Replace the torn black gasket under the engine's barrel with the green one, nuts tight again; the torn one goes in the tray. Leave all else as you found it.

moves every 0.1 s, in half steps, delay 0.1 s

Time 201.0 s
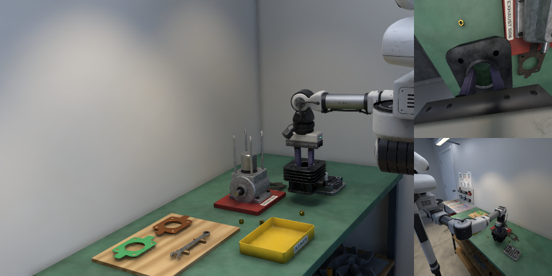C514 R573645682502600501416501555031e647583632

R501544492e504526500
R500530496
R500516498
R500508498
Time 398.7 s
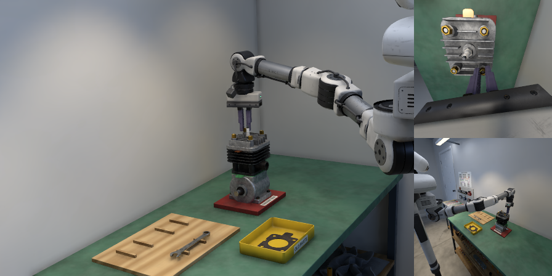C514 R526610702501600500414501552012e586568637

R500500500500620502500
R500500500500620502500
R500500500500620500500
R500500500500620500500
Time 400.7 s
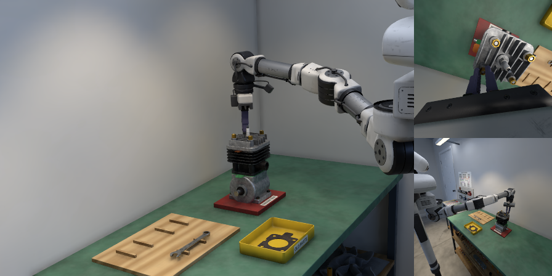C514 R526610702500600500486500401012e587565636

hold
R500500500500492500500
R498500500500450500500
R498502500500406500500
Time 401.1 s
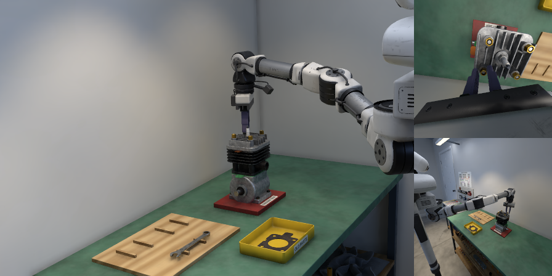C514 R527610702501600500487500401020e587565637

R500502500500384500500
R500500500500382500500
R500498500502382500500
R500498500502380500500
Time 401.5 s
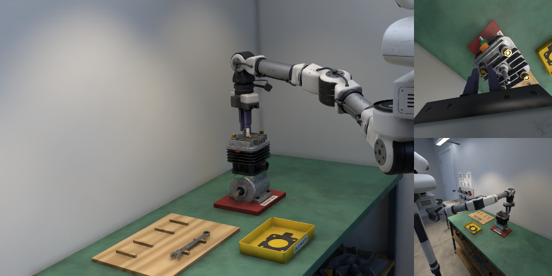C514 R526610702501600500564499423020e587566637

R500500500500380500500
R500500500500380500500
R500500500502380500500
R500500500502380500500
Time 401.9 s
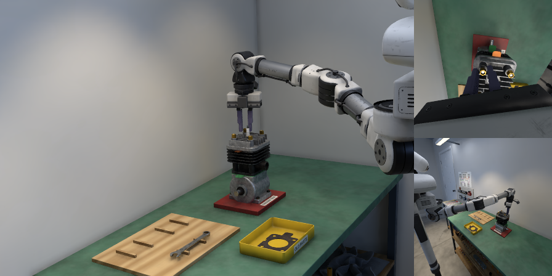C514 R526610702500600500600500500020e587566637

R500500500500380500500
R500502500500380498500
R500502500500382498500
R500500500500382500500
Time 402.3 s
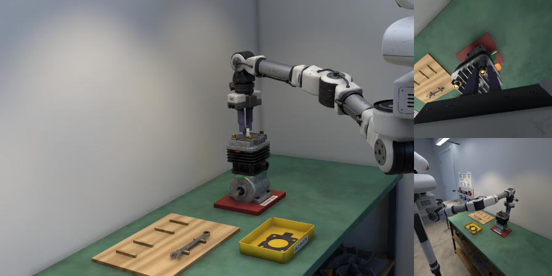C514 R527610702501600500564499577020e587567637

R500498500500380500500
R500500500500380500500
R500500500500380500500
R500500500500380500500
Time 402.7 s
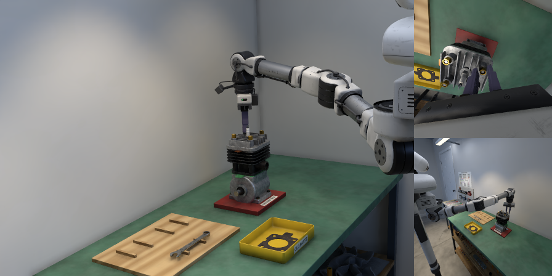C514 R526610702501600500483500599020e587568637

R500500500500380500500
R500500500500382500500
R500500500500382500500
R500500500500380500500
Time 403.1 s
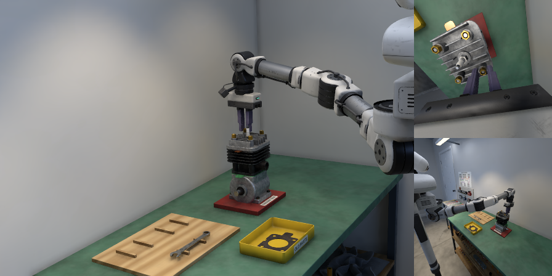C514 R526610702501600500414501551020e587568637

R500500500500380500500
R500500500500388500480
R500500500500428500500
hold
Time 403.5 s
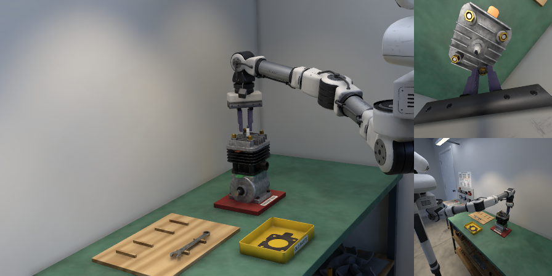C514 R526610702501600500404500472020e587569637

hold
hold
hold
hold
hold
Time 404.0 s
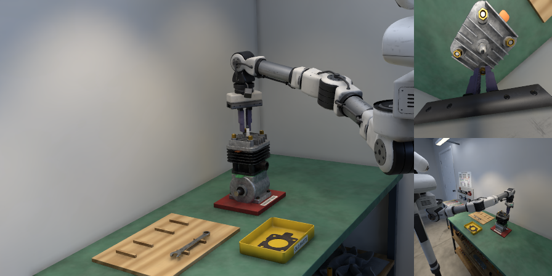C514 R526610702501600500406500467012e587569637

R500500500500548500500
R500500500500596500500
R500500500500618500500
R502500500500618500500
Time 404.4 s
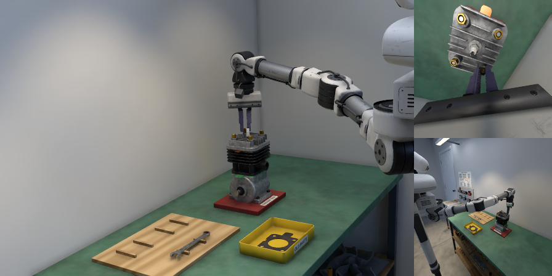C514 R526610702501600500402501522012e587568637

R500500500500620500500
R500500500500620500500
R500500500500620500500
R500500500500620500500
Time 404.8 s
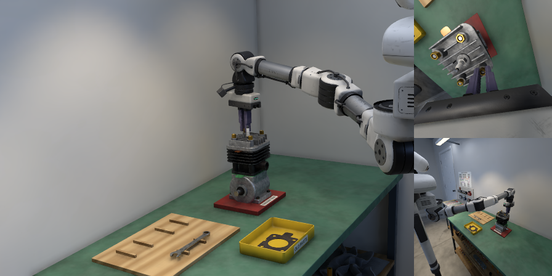C514 R526610702501600500454500589012e587568637

R500500500500620502500
R500500500500618502500
R500500500500618500500
R500500500500620500500
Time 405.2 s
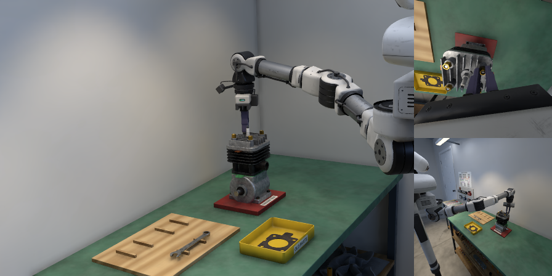C514 R526610702501600500538499592012e587567637

R500500500500620500500
R500500500500620500500
R500500500500620502500
R500500502500620502500
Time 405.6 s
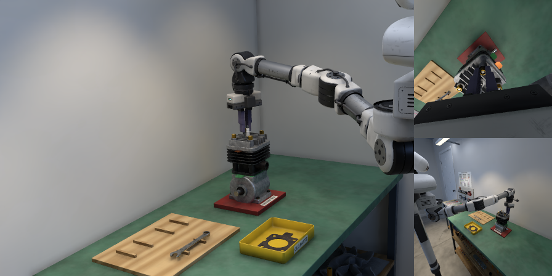C514 R526610702501600500595499530012e587566637

R500500502500620500500
R500500500498620500500
R500500500500618500500
R502500500500618500500
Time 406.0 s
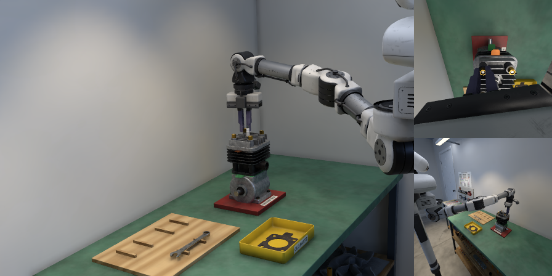C514 R526610702501600500584499446012e587566637

R502500502500620500500
R502500502500620500500
R500500500500620500500
R500500500500612500510
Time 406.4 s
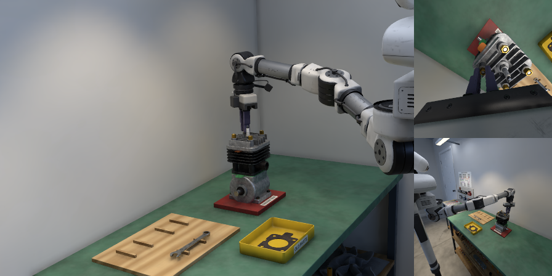C514 R526610702501600500513500401012e586565636

R500500500500572502508
hold
R502500500500504500500
R500502500500492500500
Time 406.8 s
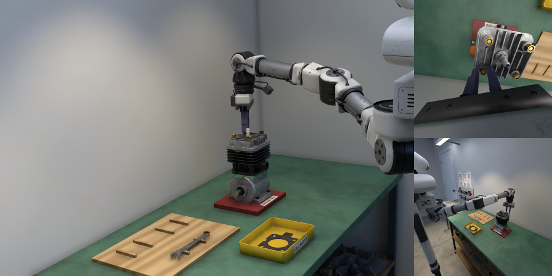C514 R527610702501600500481500402020e587565637

R500502500500452500500
R500500500500406500500
R500500500500384498500
R500500500500380498500
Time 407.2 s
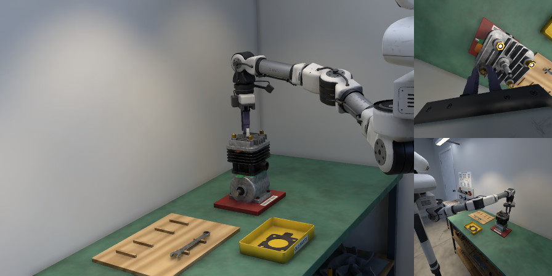C514 R527610702501600500536500407020e587565637

R498500500500380500500
R500500500500382500500
R500500500500382500500
R500500500500380500500
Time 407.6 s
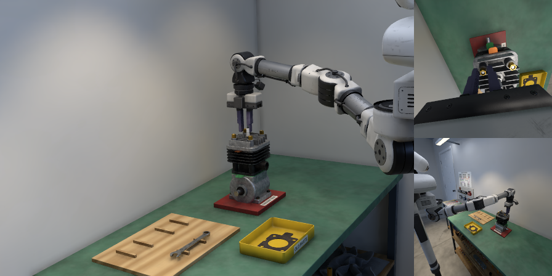C514 R526610702501600500594499467020e586566637

R500500500500380500500
R500500500500380500500
R500500500500380500500
R500500500500380500500
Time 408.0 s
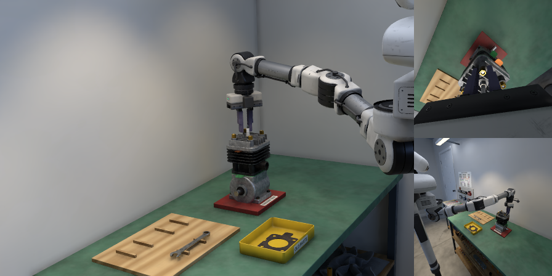C514 R526610702501600500586499552020e586567637

R500500500500382500500
R500500500500382502500
R500500500500380502500
R500500502502380500500
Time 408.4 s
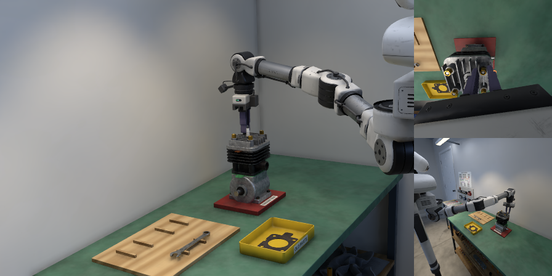C514 R526610702500600500516500599020e587568637

R500500500502380500500
R500500500500380500500
R500500500500380500500
R498500500500380500500
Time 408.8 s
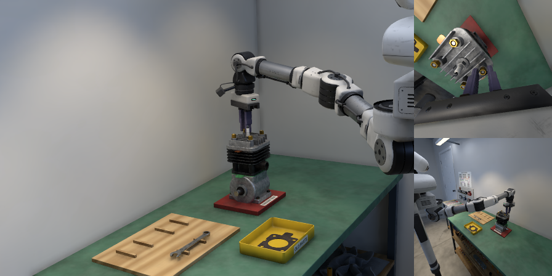C514 R526610702500600500434500575020e587568637

R500500500500380498500
R500500500500382498500
R500500500500382500500
R502500500500388500480
